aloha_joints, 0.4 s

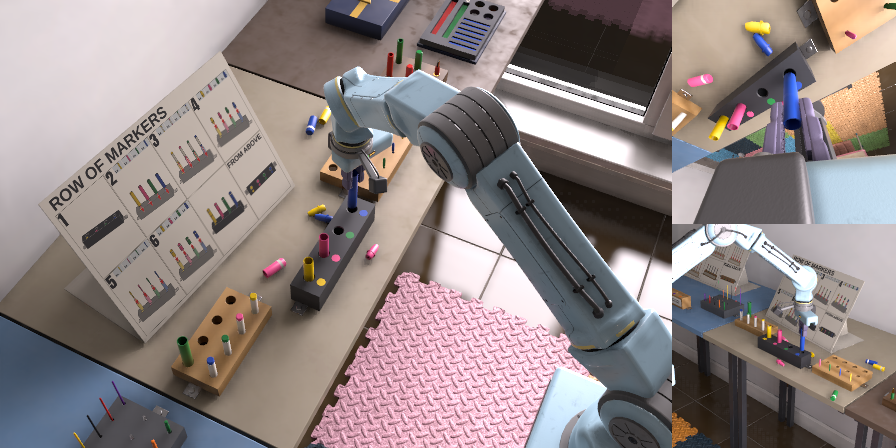R joints 16 52 -17 79 2 60 -31, 614 -266 130, 2 0 -100, -40 -92 -1, 16. Torso joints 518. Base. Camera 220 579 1207, 27 -55 -79, -89 -45 0
[0.281, 0.901, -0.299, 1.378, 0.029, 1.046, -0.538, 0.22, 0.518, 0.000, 0.000, 0.000]

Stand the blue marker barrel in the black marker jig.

[0.287, 0.936, -0.288, 1.387, 0.053, 0.994, -0.529, 0.00, 0.518, 0.000, 0.000, 0.000]
